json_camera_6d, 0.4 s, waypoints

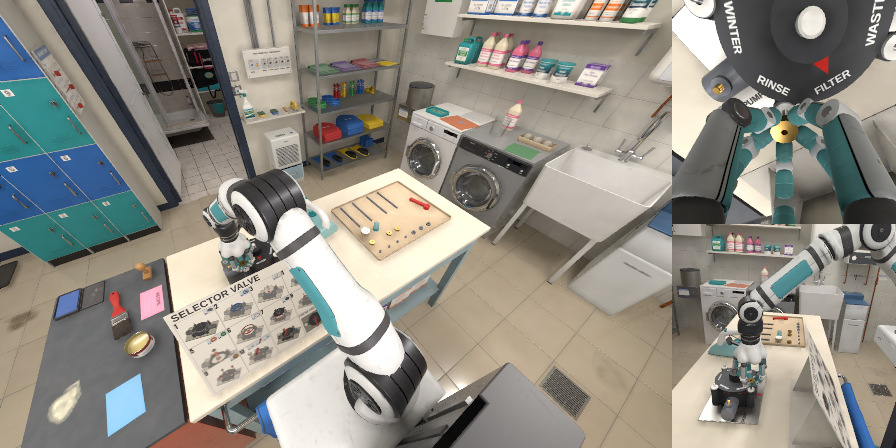R -358 149 893, 1 71 71, 60 56 -57, 21, tips 0 -18 145, 18 -5 146, 11 15 146, -11 16 145, -17 -6 146. Base. Head -33 44. Camera 856, 0 -71 -70
{"arm": {"position": [-0.358, 0.149, 0.893], "rotation": [0.801, -0.428, 0.419, 0.599, 0.563, -0.570], "gripper": 0.021, "thumb": [0.000, -0.018, 0.145], "index": [0.018, -0.005, 0.146], "middle": [0.011, 0.015, 0.146], "ring": [-0.011, 0.016, 0.145], "little": [-0.017, -0.006, 0.146]}, "base": [0.000, 0.000, 0.000], "head": [-0.584, 0.776]}

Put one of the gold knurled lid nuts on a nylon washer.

{"arm": {"position": [-0.357, 0.148, 0.893], "rotation": [0.806, -0.424, 0.412, 0.591, 0.566, -0.575], "gripper": 0.007, "thumb": [0.000, -0.007, 0.140], "index": [0.002, 0.000, 0.137], "middle": [0.001, 0.002, 0.136], "ring": [0.000, 0.005, 0.137], "little": [0.001, -0.002, 0.136]}, "base": [0.000, 0.000, 0.000], "head": [-0.584, 0.776]}
